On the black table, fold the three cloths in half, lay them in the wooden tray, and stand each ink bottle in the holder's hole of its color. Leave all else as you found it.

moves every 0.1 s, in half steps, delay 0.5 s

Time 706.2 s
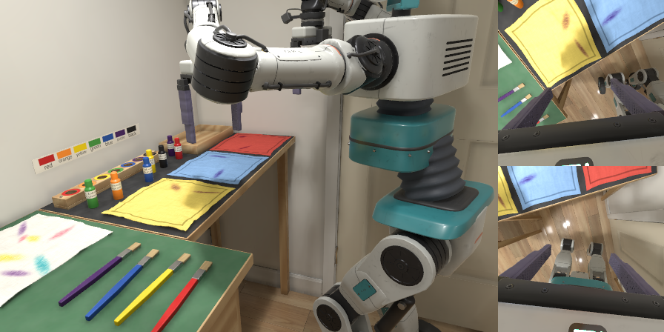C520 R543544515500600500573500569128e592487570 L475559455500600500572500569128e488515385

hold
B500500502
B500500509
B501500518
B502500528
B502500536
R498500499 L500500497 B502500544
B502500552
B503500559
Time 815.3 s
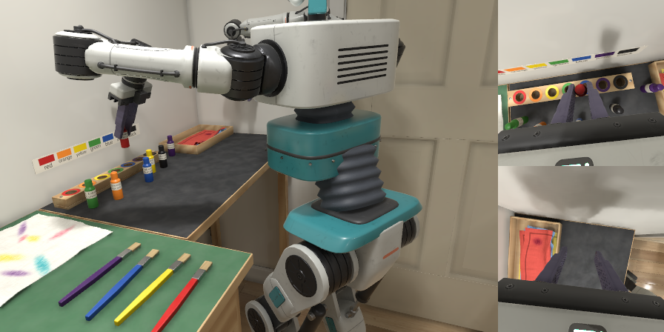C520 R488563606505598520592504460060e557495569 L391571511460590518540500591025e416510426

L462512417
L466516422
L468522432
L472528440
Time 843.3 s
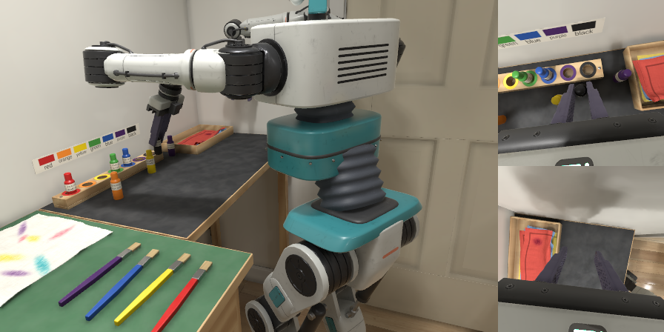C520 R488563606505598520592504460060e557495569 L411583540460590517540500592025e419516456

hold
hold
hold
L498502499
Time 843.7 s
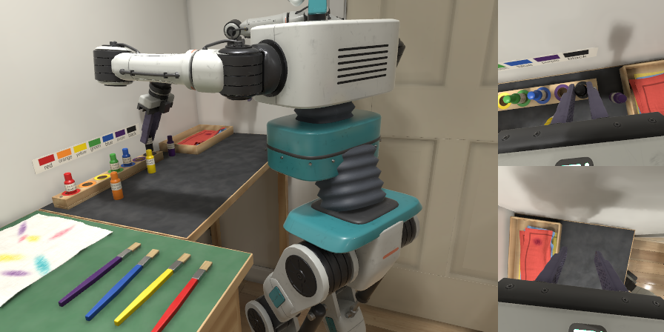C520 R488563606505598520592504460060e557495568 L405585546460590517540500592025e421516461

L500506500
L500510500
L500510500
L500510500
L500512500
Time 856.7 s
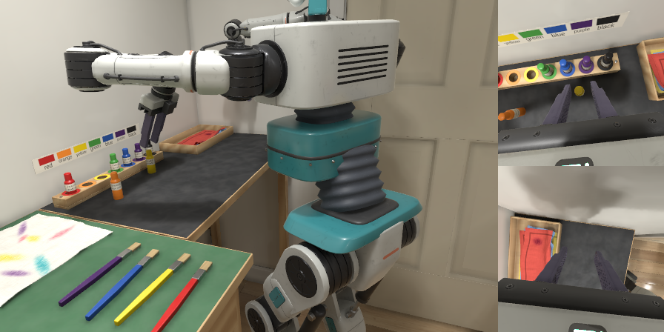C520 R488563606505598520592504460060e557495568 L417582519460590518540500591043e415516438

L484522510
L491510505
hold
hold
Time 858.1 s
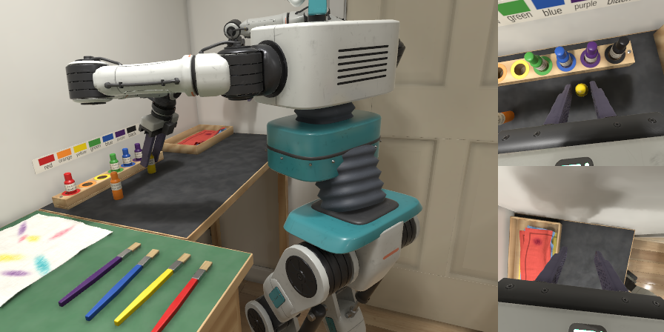C520 R488563606505598520592504460060e557495568 L412596520460590517540500592037e415522438

L500500500500500500497
hold
L500500500500500500497
hold
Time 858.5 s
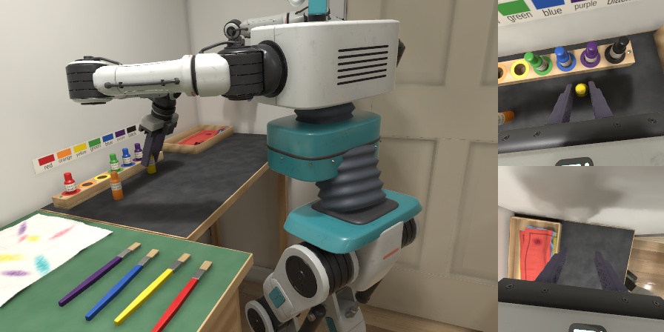C520 R488563606505598520592504460060e557495568 L412596520460590517540500592031e415522438

L500500500500500500497
hold
L500500500500500500497
hold
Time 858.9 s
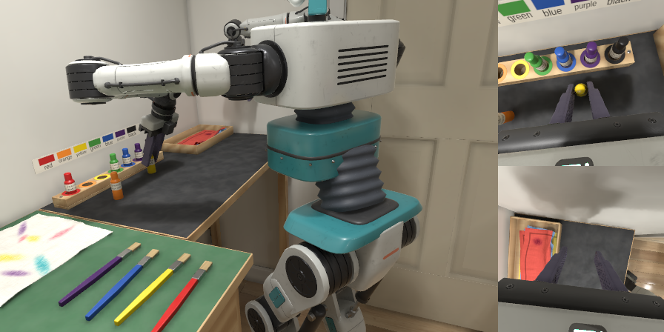C520 R488563606505598520592504460060e557495568 L412596520460590517540500592026e415522438

hold
L500492500
L500480500
Re498500499 L500462500e500478497
L500448500500498500500
L500436500
L497430497
L481436485
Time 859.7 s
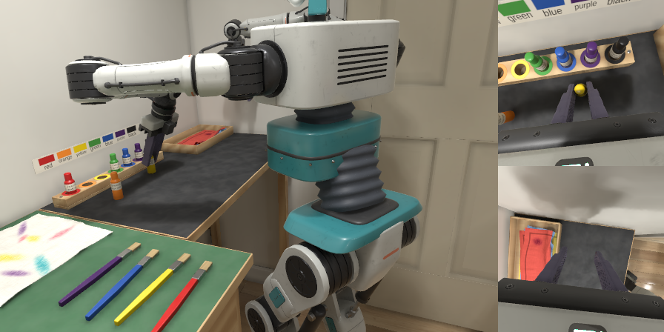C520 R488563606505598520592504460060e557495568 L412594520460590518540500592025e415522438

L465448471
L449466458
L441482452
L437494448e505502437
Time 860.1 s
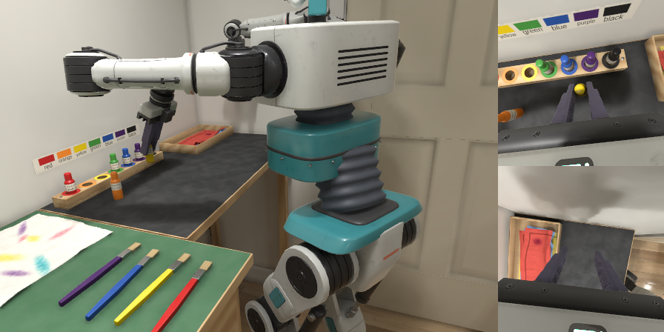C520 R488563606505598520592504460060e556495568 L412580520460590517540500592025e415516437

L435500447e508500437
L437502448
L441508449
L448526457
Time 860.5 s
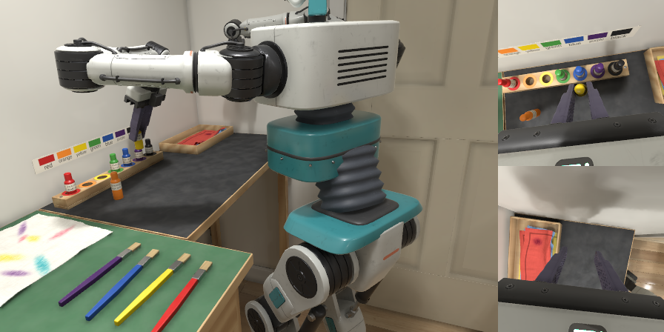C520 R488563606505598520592504460060e556495568 L402572511460590517540500592025e415515426

L457546464
L475554480
L492548494
L500534500
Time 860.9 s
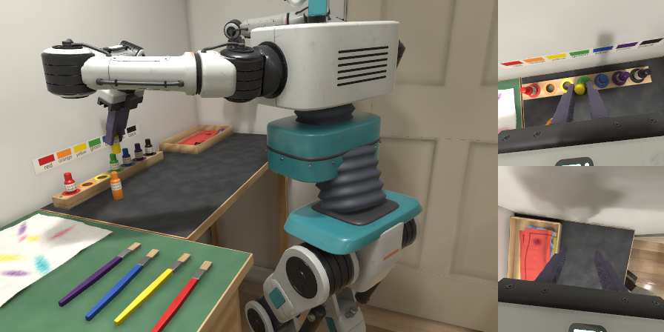C520 R488563606505598520592504460060e557495568 L388573500460590517540500592025e417516413

L502522501
L503512500
hold
L500500500
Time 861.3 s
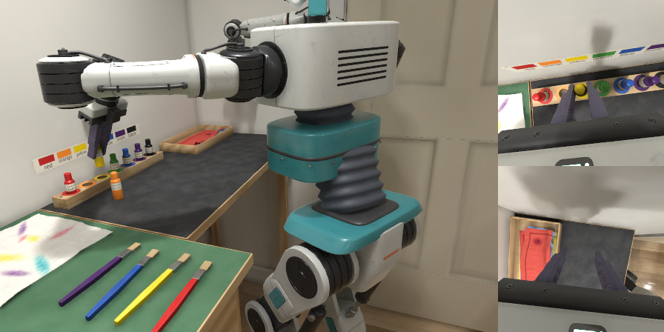C520 R488563606505598520592504460060e557495568 L382582495460590517540500592025e418519409

hold
hold
L499502502
L499506502
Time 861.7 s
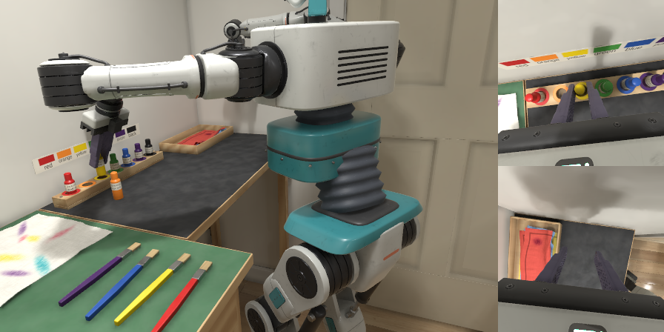C520 R488563606505598520592504460060e556495568 L383587495460590517540500592025e418520409

L500510500
L500510500
L500510500
L500512500
L500512500
L500510500
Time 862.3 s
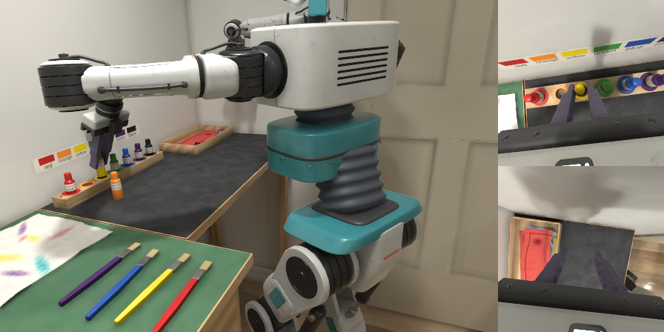C520 R488563606505598520592504460060e556495568 L383588495460590517539500592025e418520409

L500510500
L500512500
L500512500
L500510500
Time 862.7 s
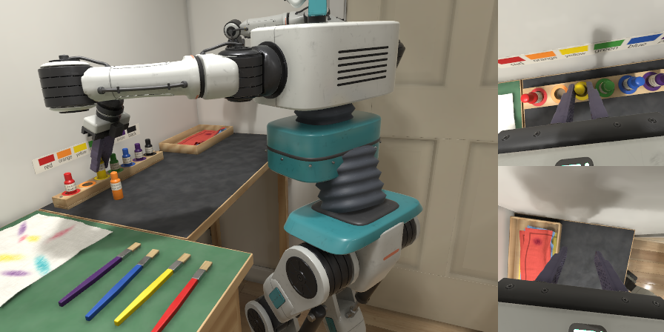C520 R488563606505598520592504460060e556495568 L382590495460590517540500592025e418521410

L500510500
L500512500
L500512500
L500500500
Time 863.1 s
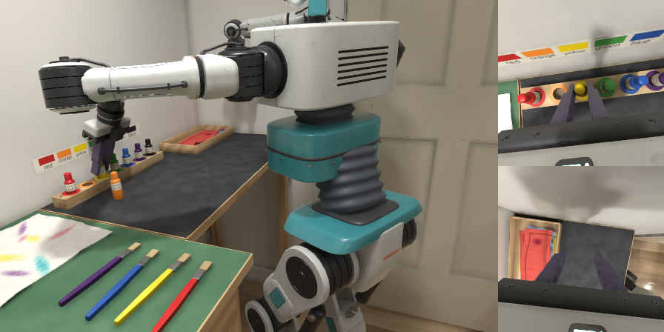C520 R488563606505598520592504460060e556495568 L382593495460590517540500592025e418522410

hold
hold
L500500500500500500497
L500500500
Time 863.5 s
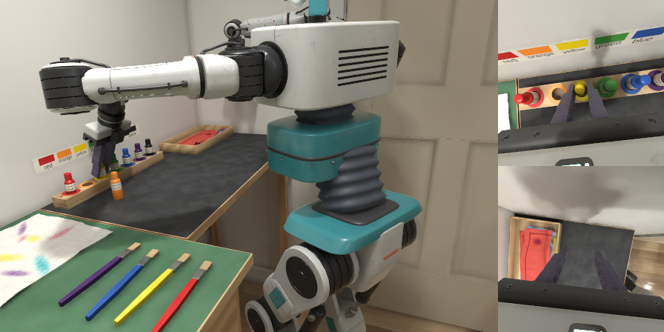C520 R489563606504598520592504460060e556495568 L382594495459590517540500592025e418522410

hold
L500500500500500500515
hold
hold
hold
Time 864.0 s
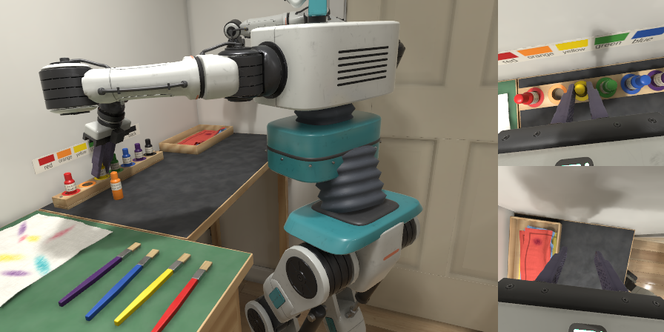C520 R488563606505598520592504460060e556495568 L382594495460590517540500592025e418522410

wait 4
L503494500
L506486499500500500503
L508472499
L513462497
L519458492
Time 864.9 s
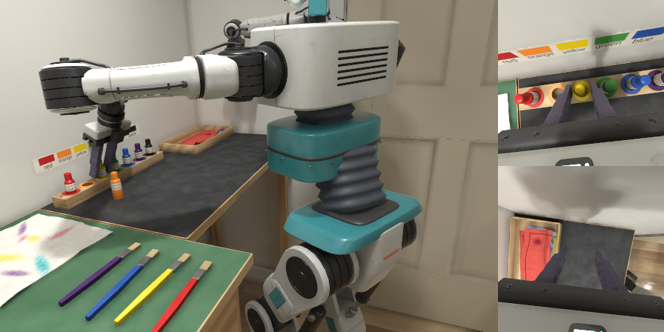C520 R488563606505598520592504460060e556495568 L382594495460590517540500592040e418522410

L523458485
L529468475
L532478464500502500500
L537484455
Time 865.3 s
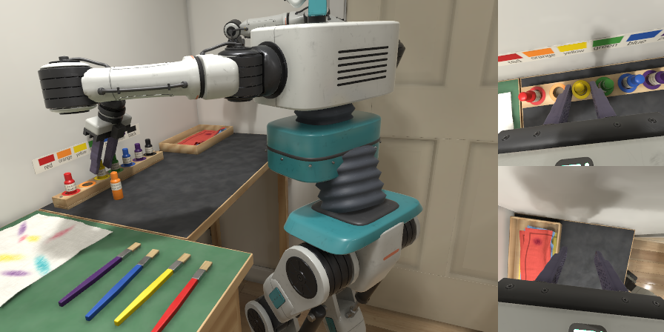C520 R488563606505598520592504460060e556495568 L384588495460590517540500592040e418521409

L541490451
L542496449
L543500448
L546506444
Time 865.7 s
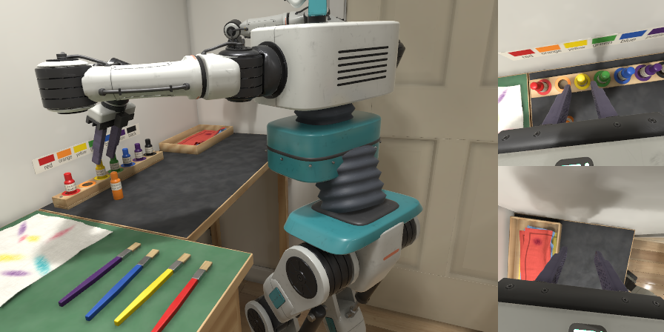C520 R488563606505598520592504460060e556495568 L390581490460590518540500592043e421520403

L546512447
L533516460
L516520477
L500534490
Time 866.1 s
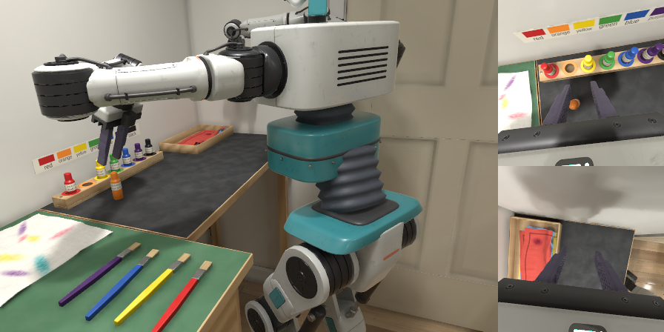C520 R488563606505598520592504460060e556495568 L401580477460590518541500591043e426521391

L487544500
L481546508
L480542512
L482530509
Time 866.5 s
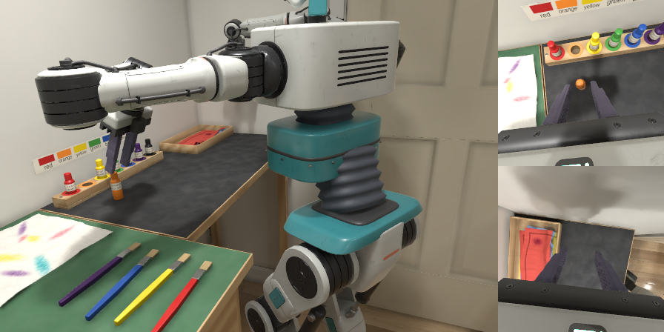C520 R488563606505598520592504460060e556495568 L407583470460590518540500591043e433522383

L488520508
L493508505
hold
hold
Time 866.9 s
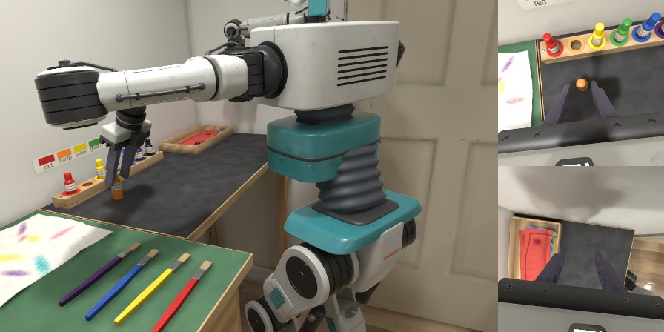C520 R488563606505598520592504460060e556495568 L403592471460590518540500592043e431522385

hold
L500500500500500500497
hold
hold
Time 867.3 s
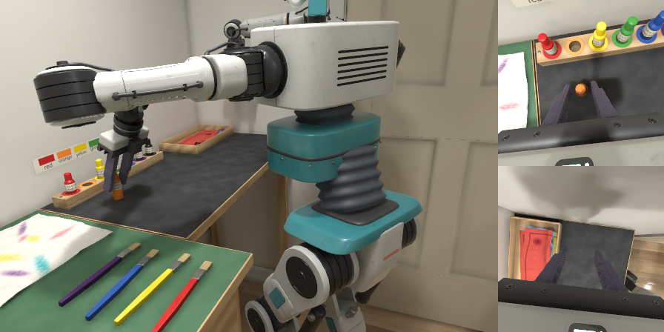C520 R488563606505598520592504460060e556495568 L402595472460590518540500591043e430522386

hold
L500500500500500500497
hold
L500500500500500500497
hold
L500500500500500500497
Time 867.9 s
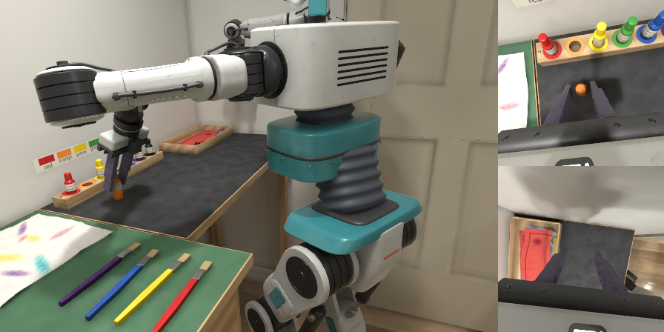C520 R488563606505598520592504460060e556495568 L402595472460590518540500591040e430522386

hold
L500500500500500500497
hold
L500500500500500500497
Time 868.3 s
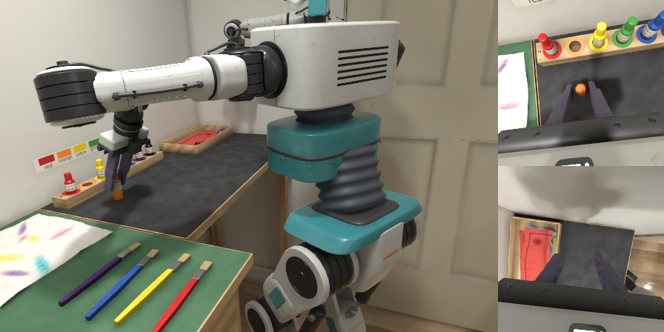C520 R488563606505598520592504460060e556495568 L402595472460590518540500592031e430522386

hold
L500500500500500500497
hold
L500500500500500500497
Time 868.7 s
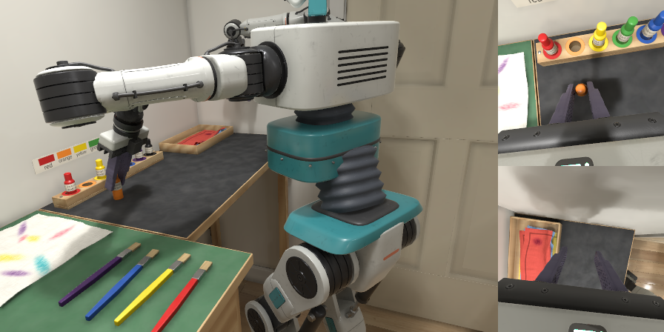C520 R488563606505598520592504460060e556495568 L402595472460590518540500591028e430522386

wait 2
L500490500
L500480500
L496464502
L488452505
L464456515
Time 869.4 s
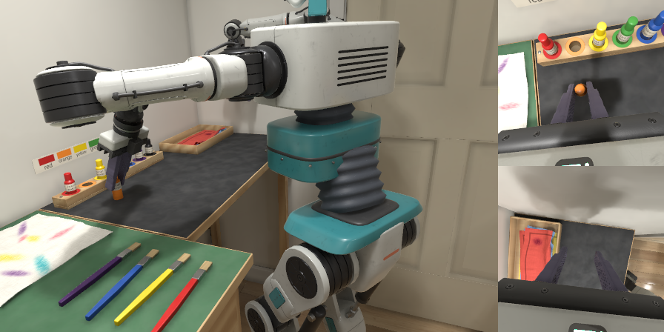C520 R488563606505598520592504460060e556495568 L402595472460590518540500592025e430522386

L440468526
L426484533
L424496533
L430504531
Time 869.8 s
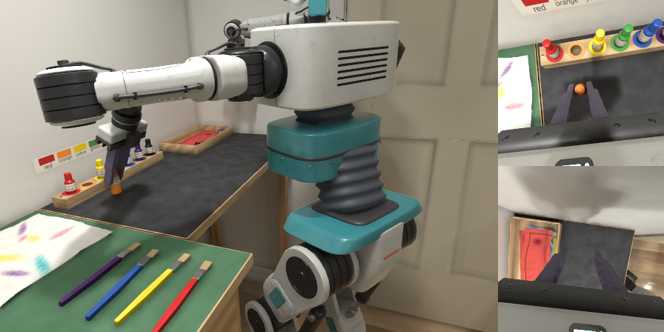C520 R488563606505598520592504460060e556495568 L400586473460590518540500591025e430522386

L441506527
L463508516
Re500500500 L485510506e496494507
hold
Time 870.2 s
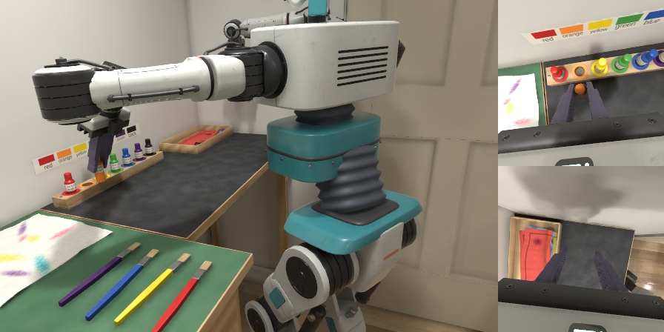C520 R488563606505598520592504460060e556495568 L384583479461590517540500591025e426522393

hold
hold
hold
L500500500
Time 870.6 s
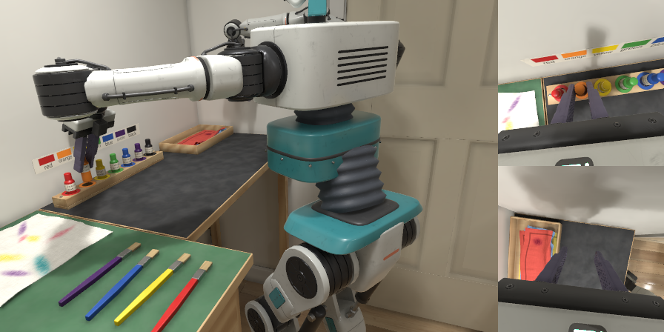C520 R488563606505598520592504460060e556495568 L377585482460590517540500591025e423521398

L500504500500498500500
L498508499
L498510499
L500510500
L502512501
L502512501
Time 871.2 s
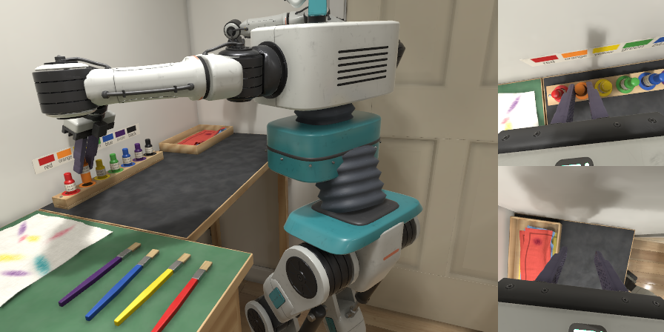C520 R488563606505598520592504460060e556495568 L377586482460590518540500592025e423521398

L500512500
L500512500
L500512500
L500510500
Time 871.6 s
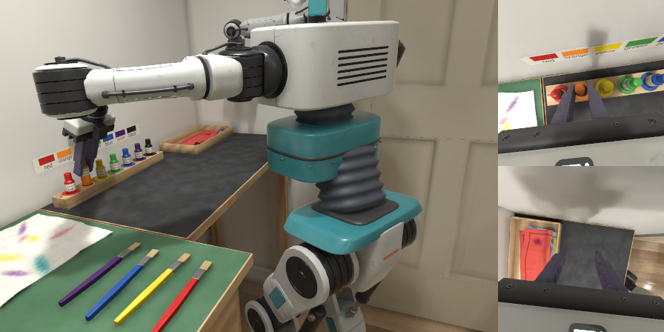C520 R488563606505598520592504460060e556495568 L377588482460590517540500592025e423521398

L500510500
L500512500
L500512500
L500510500
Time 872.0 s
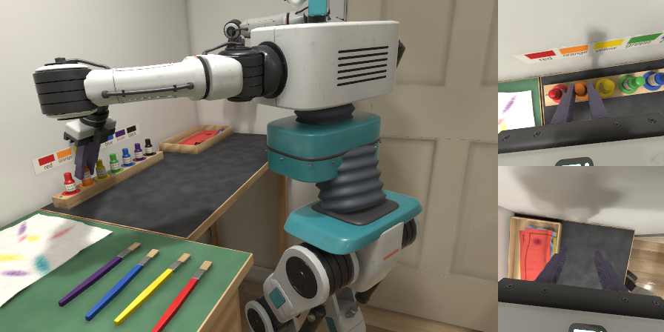C520 R488563606505598520592504460060e556495568 L377591482460590517539500592025e423522398

L500514500
L500500500
hold
hold
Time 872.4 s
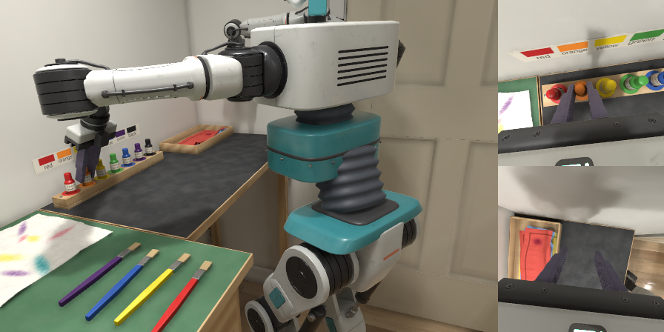C520 R488563606505598520592504460060e556495568 L377593482460590517540500592025e423522399

hold
hold
hold
L500500500500500500515
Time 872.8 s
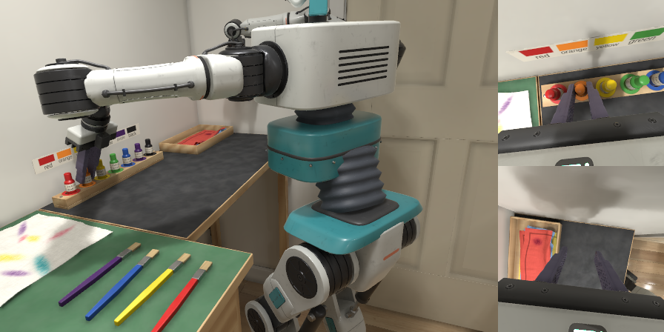C520 R488563606505598520592504460060e556495568 L377593482460590517540500592025e423522399

hold
hold
hold
hold
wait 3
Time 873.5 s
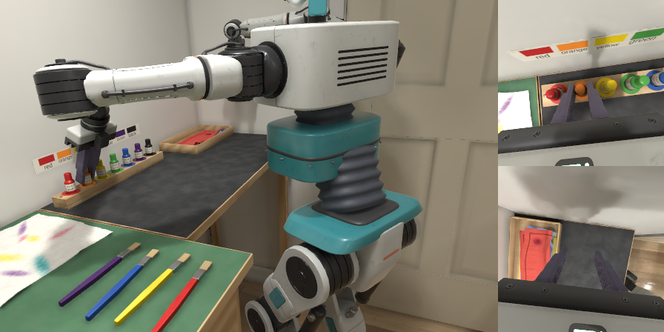C520 R488563606505598520592504460060e556495568 L377593482460590517540500592033e423522399

R500500500500500500507 L503494500
R500500500500500500513 L504486498
L509474495
R500500500500500500520 L514466493
L520456491
R500500500500500500507 L527450489
L533452491
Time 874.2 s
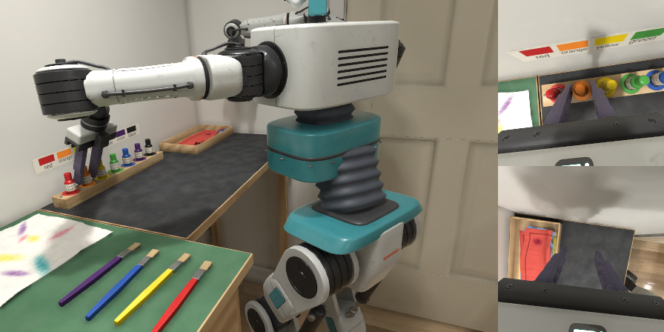C520 R488563606505598520592504460060e556495568 L377592482460590517540500592040e423522398

R500500500500500500507 L538458492
L544460494
R500500500500500500507 L547462497500500500510
L550464500
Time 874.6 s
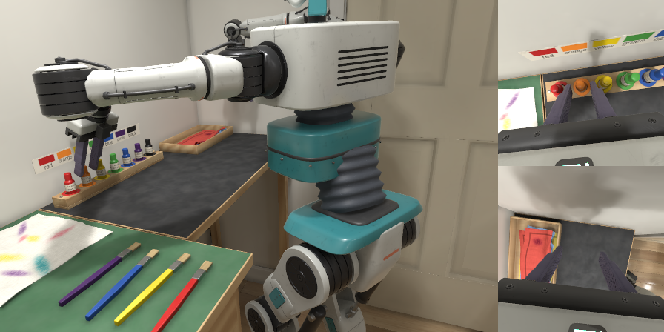C520 R488563606505598520592504460087e556495568 L381584481460590517540500592040e424521395

R500500500500500500507 L556468502498500499529
L561470504
R500500500500500500506 L565472507500500500520
L570478509
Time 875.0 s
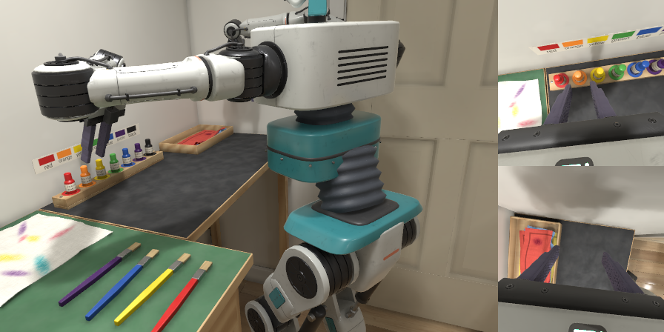C520 R488563606505598520592504460101e556495568 L391573479459590518540500592040e426521393

R500500500500500500507 L572482510501500498520
L562486510
R500500500500500500507 L550492508498502499519
L536498506
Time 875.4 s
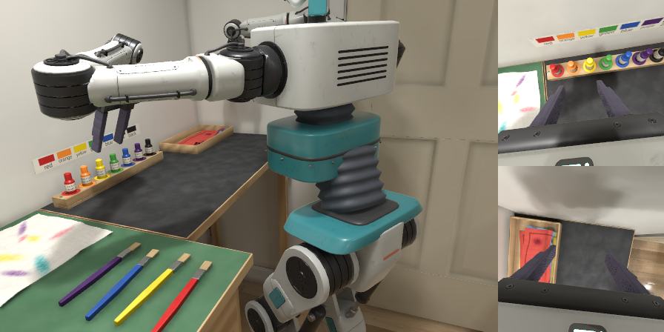C520 R488563606505598520592504460114e556495568 L403567479459590517540500592080e425520395

L522500505
L512500502
hold
hold
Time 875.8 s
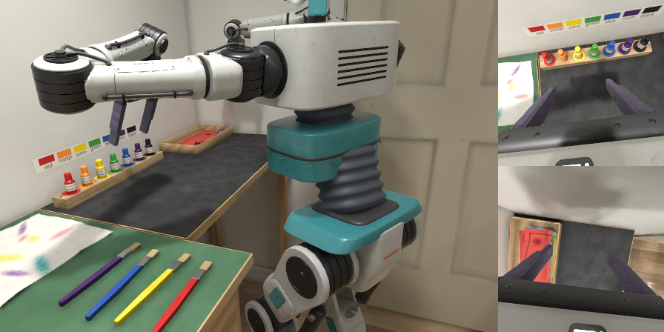C520 R488563606505598520592504460128e556495568 L417563482459590518540500592119e422518400

hold
hold
hold
hold
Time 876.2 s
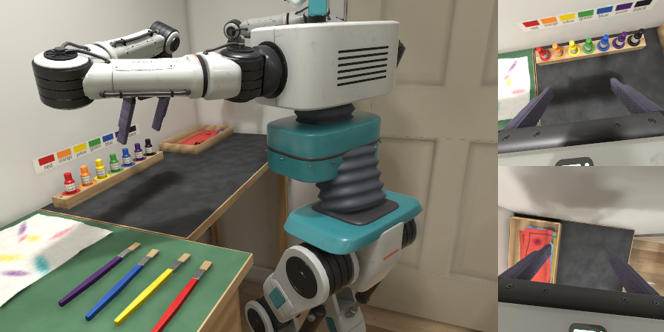C520 R488563606505598520592504460128e556495568 L421563482460590518540500592128e421517402

hold
hold
hold
hold
